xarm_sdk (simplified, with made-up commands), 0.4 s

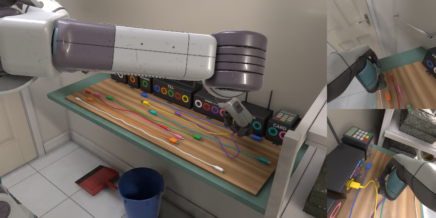R 690 -446 61, 22 20 -95, -9 -97 -22, 0, tips 23 44 133, 27 68 136, 9 56 78. L 558 330 149, 28 4 -96, 9 -100 -2, 11, tips 24 -36 133, 26 -81 135, 8 -54 93. Base. Camera -223 -839 730, 66 55 -51, 64 -77 0
right.set_servo_cartesian([690.3, -445.6, 60.7, -166.9, -11.4, -7.7])
right.set_gripper_position(0)
right.move_thumb(23.2, 43.7, 133.4)
right.move_index(27.4, 67.9, 135.5)
right.move_middle(8.6, 56.1, 77.8)
left.set_servo_cartesian([558.3, 330.5, 149.2, -179.0, -16.3, 4.8])
left.set_gripper_position(81)
left.move_thumb(24.1, -35.9, 133.3)
left.move_index(26.4, -80.6, 135.2)
left.move_middle(8.4, -54.5, 92.7)
base.move(0.0, 0.0, 0.0)

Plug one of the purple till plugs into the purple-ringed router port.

right.set_servo_cartesian([727.9, -447.6, 55.5, -166.9, -12.2, -10.4])
right.move_thumb(25.7, 54.3, 128.3)
right.move_index(29.5, 57.8, 129.5)
right.move_middle(8.6, 56.1, 77.9)
left.set_servo_cartesian([558.3, 330.4, 149.1, -179.1, -16.3, 4.9])
left.set_gripper_position(79)
left.move_thumb(24.3, -36.4, 132.5)
left.move_index(26.4, -80.7, 135.3)
left.move_middle(8.4, -54.5, 92.8)
